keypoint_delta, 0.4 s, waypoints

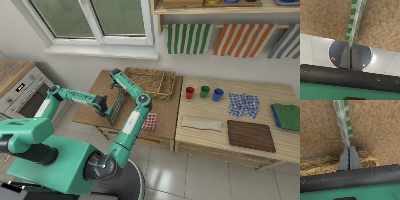R -365 909 787, -11 99 2, -96 -11 24, 2. L -433 909 526, -10 99 2, 96 11 -24, 2. Base. Camera 1038, -9 80 59, 99 11 0

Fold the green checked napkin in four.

R545534489485499505477494507 L544534489485499505477494507 B500500500
